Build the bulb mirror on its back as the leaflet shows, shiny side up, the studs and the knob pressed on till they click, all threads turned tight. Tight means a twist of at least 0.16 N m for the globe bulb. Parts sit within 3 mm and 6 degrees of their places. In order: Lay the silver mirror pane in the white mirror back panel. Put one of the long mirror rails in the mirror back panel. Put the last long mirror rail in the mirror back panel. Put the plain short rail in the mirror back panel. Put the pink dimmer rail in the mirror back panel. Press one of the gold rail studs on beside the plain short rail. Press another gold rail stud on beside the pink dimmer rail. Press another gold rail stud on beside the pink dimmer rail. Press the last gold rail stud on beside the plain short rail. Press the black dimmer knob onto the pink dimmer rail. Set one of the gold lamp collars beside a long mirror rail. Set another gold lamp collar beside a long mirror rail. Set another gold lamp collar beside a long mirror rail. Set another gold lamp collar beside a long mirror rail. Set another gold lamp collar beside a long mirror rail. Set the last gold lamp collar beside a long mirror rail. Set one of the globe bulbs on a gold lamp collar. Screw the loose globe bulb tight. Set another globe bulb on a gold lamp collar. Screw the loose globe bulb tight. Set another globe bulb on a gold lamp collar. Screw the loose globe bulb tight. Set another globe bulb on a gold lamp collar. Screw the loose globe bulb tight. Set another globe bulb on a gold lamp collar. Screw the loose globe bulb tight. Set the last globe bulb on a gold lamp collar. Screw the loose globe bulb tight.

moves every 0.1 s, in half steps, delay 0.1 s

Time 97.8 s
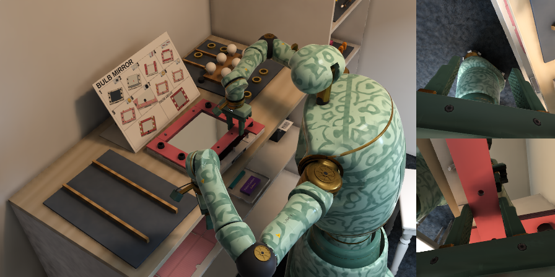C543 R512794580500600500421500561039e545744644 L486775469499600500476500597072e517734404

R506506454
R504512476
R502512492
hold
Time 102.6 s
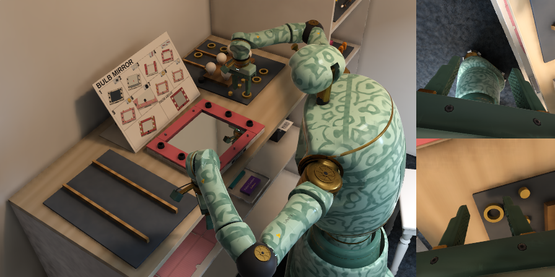C543 R521793644500600499421501561050e591741662 L486775469499600500476500597072e517734404

R513498617501500502500
R512500601
R510500579
R505504553
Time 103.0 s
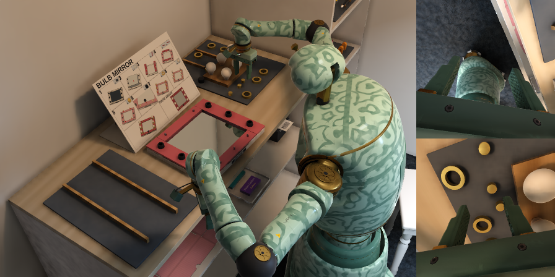C543 R523792668500600499421501561050e595741662 L486775469499600500476500597072e517734404

R501506528
R500508512
hold
hold
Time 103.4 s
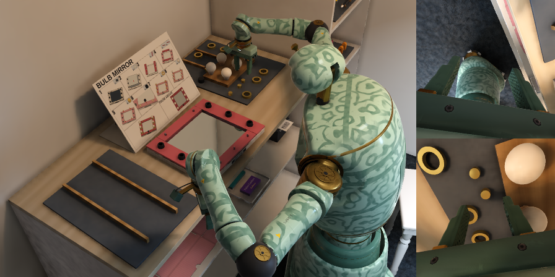C543 R524793676500600499421501561050e595741662 L486775469499600500476500597072e517734404

hold
R502512499502500499480
R501524497
R501536497501502502500
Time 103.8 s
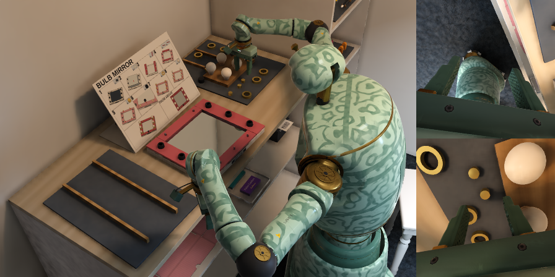C543 R524795676500600500421500561041e595741662 L486775469499600500476500597072e517734404

R501542497
R502538499
R500528500
R501518502
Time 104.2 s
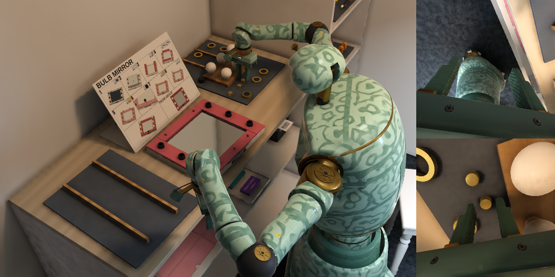C543 R524803675500600500422500562030e595743662 L486775469499600500476500597072e517734404

R502512499
R502506499
hold
hold
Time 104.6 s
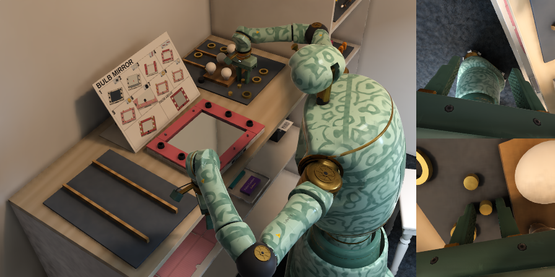C543 R524806675500600500421500562030e595744662 L486775469499600500476500597072e517734404

R500498500500500500470
hold
hold
hold
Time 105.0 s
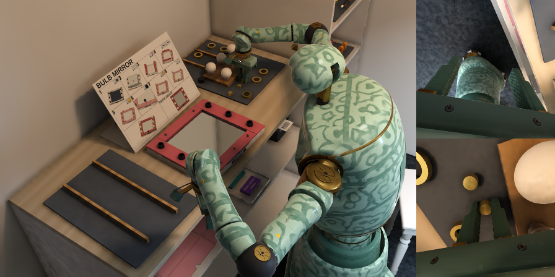C543 R523806675500600500422500562017e595744662 L486775469499600500476500597072e517734404

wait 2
R502488499
R502470499
R497450495
R488434484
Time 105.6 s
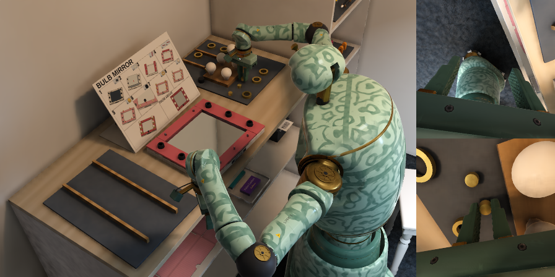C543 R524802675500600500422500562017e595743662 L486775469499600500476500597072e517734404

R467438462
R441462436e444484497
R423486416
R416496409
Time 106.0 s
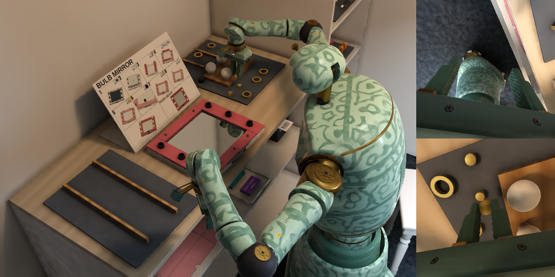C543 R514792665500600501422500562017e589741661 L486775469499600500476500597072e517734404

R414502405
R413502403
R416502404
R413500403500498500500
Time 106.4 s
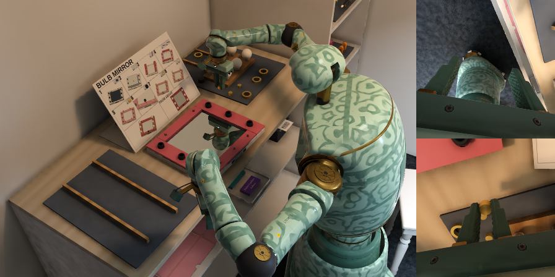C543 R496792645500600501422500562017e570740658 L486775469499600500476500597072e517734404

R421500413
R430502423
R445502440
R463500457
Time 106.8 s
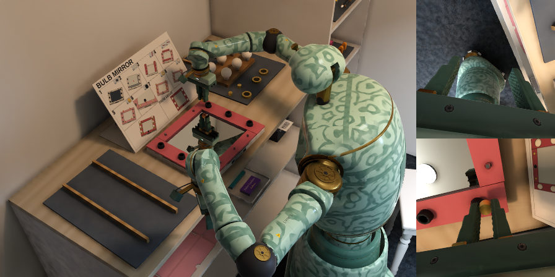C543 R480792627501600501421500561017e551740648 L486775469499600500476500597072e517734404

R477500474
R486500485
R492498491498500501500
R498498497
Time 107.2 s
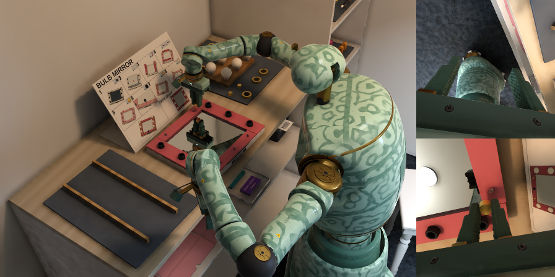C543 R475792621500600501421500561017e544740643 L486775469499600500476500597072e517734404

hold
hold
hold
R488506500
R478512499
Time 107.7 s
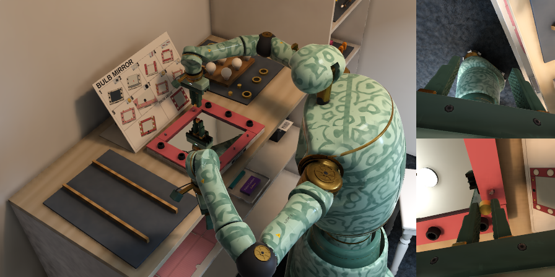C543 R475792621500600500421500562017e544741643 L486775469499600500476500597072e517734404

R481520500
R491522501
R498520501
R503518501
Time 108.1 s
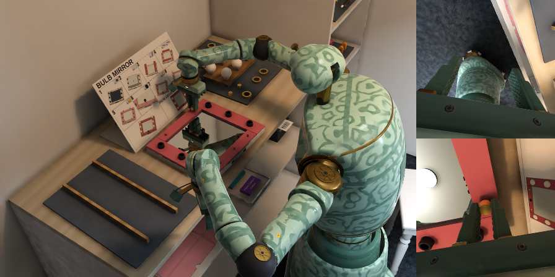C543 R471797621500600500421500561017e541742640 L486775469499600500476500597072e517734404

R503516501
R501516502
R501518502
R501522502
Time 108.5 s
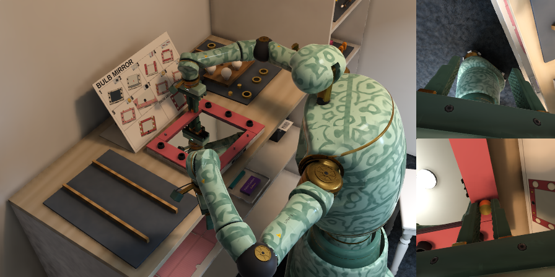C543 R471799621499600500421500561017e541744641 L487775468499600500476500597072e517734404

hold
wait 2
R503516501
R503512501
R503508501
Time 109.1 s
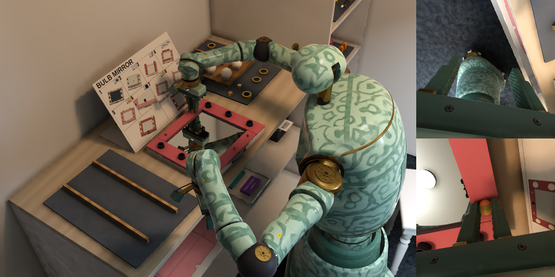C543 R471799621499600500421499562017e541744640 L487775468499600500476500597072e517734404

R503504501
R503500501
R503496501
R503494501
